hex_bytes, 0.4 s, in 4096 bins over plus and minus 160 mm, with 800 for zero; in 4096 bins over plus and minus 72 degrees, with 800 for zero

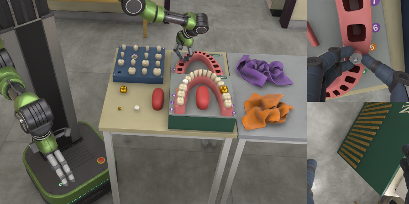R -289 940 610, 33 85 -41, 53 -53 -67, 126, tips 0 -75 146, 12 74 147, -12 74 147. L 165 1095 1412, 0 100 -1, -90 1 43, 10, tips 0 13 145, 12 -15 146, -12 -12 146. Base. Camera 1153, 1 71 70, 100 -1 0

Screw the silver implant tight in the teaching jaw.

8008008008008008000008008008008008008008008008007F17F97FF7FC802D0DFFF800800800800800800800800800800800800
